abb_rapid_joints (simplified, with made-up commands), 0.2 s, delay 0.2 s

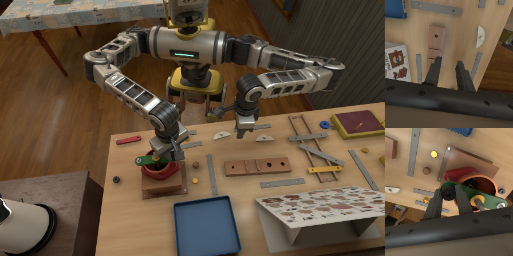R joints 108 1 -102 69 -70 86 13, 475 42 203, 0 0 -100, 79 -61 0, 26. L joints 104 65 -86 123 -76 100 -17, 350 250 222, 0 0 -100, -97 -23 0, 29. Torso joints 385. Base. Camera 776 206 827, -55 -16 -82, -22 97 -4
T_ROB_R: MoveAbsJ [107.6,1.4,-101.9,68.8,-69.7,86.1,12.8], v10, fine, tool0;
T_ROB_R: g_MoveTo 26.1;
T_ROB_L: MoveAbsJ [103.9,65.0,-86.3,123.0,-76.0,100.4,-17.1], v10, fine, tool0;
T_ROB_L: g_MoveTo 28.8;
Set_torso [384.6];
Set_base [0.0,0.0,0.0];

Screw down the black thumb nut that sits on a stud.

T_ROB_R: MoveAbsJ [110.2,0.6,-105.9,68.5,-65.5,83.9,63.5], v80, fine, tool0;
T_ROB_R: g_MoveTo 0.0;
Set_base [-0.1,0.1,0.0];
